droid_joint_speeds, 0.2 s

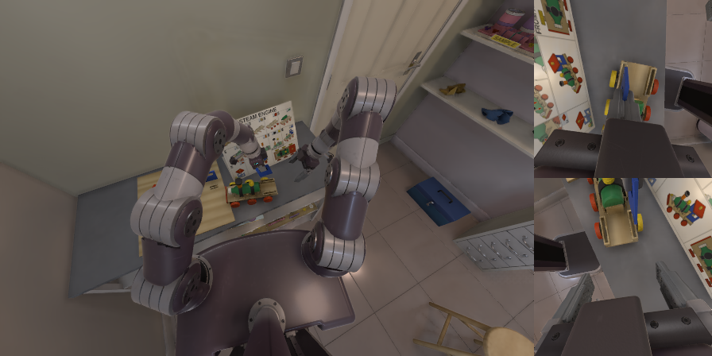R joints 22 49 -9 117 -137 -42 32, 427 -224 169, 2 49 -87, 100 -3 1, 94. L joints -27 41 18 81 26 36 -84, 466 -84 168, -2 -28 -96, -100 1 2, 4. Torso joints 796. Base. Camera 10 -15 837, 51 -10 -85, -19 -98 0

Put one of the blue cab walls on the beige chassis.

[0.00, 0.00, 0.00, 0.01, 0.00, 0.00, 0.00, 0.00, 0.02, 0.22, 0.15, -0.12, 0.28, -0.19, -0.36, 1.00, 0.000, 0.000, 0.000, 0.00]
